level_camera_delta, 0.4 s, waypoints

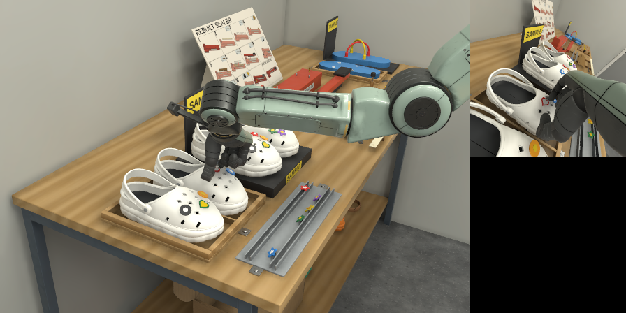R -30 569 986, -20 98 7, 43 3 90, 21, tips 22 29 129, 23 84 131, 8 53 89, -13 49 79. Base. Camera 644, 1 47 88, 100 -2 0

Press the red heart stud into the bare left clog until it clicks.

R499500491503469484501t500499500i500500500m500500500r500500500 B500500500
